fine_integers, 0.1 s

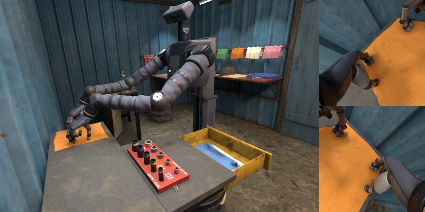R 720 -103 815, 1 0 -100, 95 32 1, 51, tips 14 14 124, 24 80 125, 6 80 125, -10 40 66, -21 39 59. L 699 86 815, 2 0 -100, -100 5 -2, 51, tips 15 -14 124, 24 -80 125, 6 -80 125, -10 -40 66, -22 -40 59. Base. Camera 600 961 1207, -34 -89 -29, -93 37 -5
72004,-10319,81531,18339,25434,123,5065,1434,1439,12422,2379,7988,12499,644,8020,12480,-982,4031,6604,-2134,3936,5935,69944,8610,81541,-21566,22647,-197,5077,1473,-1420,12416,2391,-8002,12525,613,-7992,12522,-966,-4041,6604,-2167,-3953,5919,0,0,0

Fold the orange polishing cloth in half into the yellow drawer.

72054,-10345,81221,18359,25435,113,5034,1544,1574,12419,2378,7791,12499,643,7823,12478,-982,4031,6607,-2109,3942,5905,69988,8627,81232,-21571,22646,-177,4976,1486,-1644,12421,2389,-7805,12524,611,-7795,12520,-966,-4041,6609,-2127,-3972,5848,0,0,0
